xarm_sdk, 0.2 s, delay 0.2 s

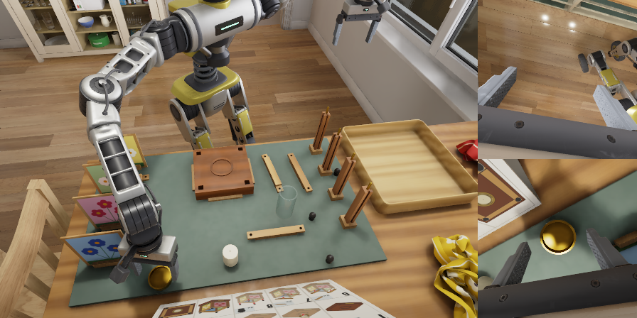R 503 -576 61, 11 -13 -98, -75 -66 0, 80. L 370 330 283, 0 0 -100, -56 -83 0, 110. Base. Camera 806 -583 732, -49 44 -75, 67 74 0
right.set_servo_cartesian([502.9, -575.6, 61.2, 179.9, -10.1, -48.9])
right.set_gripper_position(618)
left.set_servo_cartesian([369.8, 330.1, 283.2, 179.8, 0.0, -33.8])
left.set_gripper_position(850)
base.move(0.0, 0.0, 0.0)

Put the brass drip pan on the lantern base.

right.set_servo_cartesian([503.5, -576.2, 33.0, 179.9, -10.1, -48.9])
left.set_servo_cartesian([369.8, 329.9, 283.4, 179.8, 0.0, -33.8])
